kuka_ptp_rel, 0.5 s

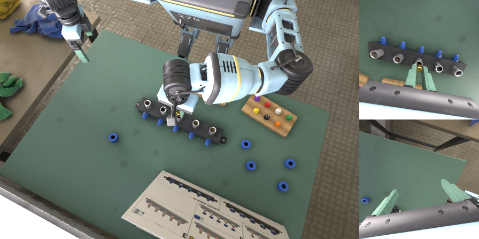R joints 156 68 -98 117 -69 103 -60, 421 -335 991, 0 0 -100, -93 -37 0, 110. L joints 134 17 -85 83 99 -99 62, 544 51 947, 0 1 -100, -9 -100 -1, 15. Torso joints 304. Base. Camera 819 156 1628, -34 -13 -93, -32 95 -1

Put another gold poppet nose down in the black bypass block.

L: PTP_REL {A1 -1.79, A2 0.57, A3 -0.66, A4 1.49, A5 -1.44, A6 1.45, A7 0.58}
L: GRIP(9.3)
